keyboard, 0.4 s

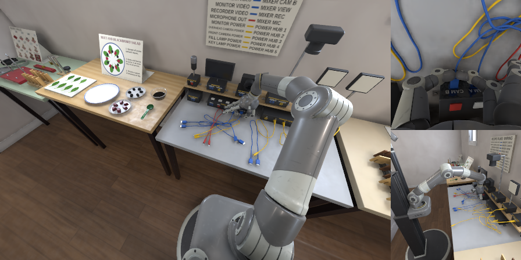R 312 680 658, -15 99 5, -94 -16 31, 0, tips 0 -13 158, 30 117 163, 0 9 160, -30 115 165. Base. Head 16 52. Camera 701, 0 79 62, 100 0 0

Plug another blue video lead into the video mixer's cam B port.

> z13 thumb 0 -8 1 index 0 7 -6 middle 0 12 2 ring 0 3 -3
